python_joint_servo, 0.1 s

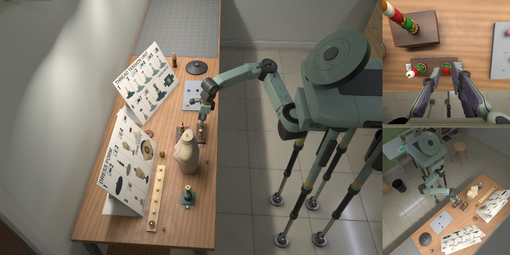R joints 78 102 -76 116 -80 90 41, 666 -133 79, 16 -1 -99, -3 -100 0, 27. Torso joints 569. Base. Camera 614 1053 1360, 6 -66 -75, -100 -7 -2
arm.servo_j([1.356, 1.776, -1.335, 2.017, -1.388, 1.574, 0.723])
arm.gripper.move(0.027)
torso.move(0.569)
base.move(0.000, 0.000, 0.000)

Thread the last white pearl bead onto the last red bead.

arm.servo_j([1.356, 1.804, -1.295, 1.992, -1.348, 1.602, 0.711])
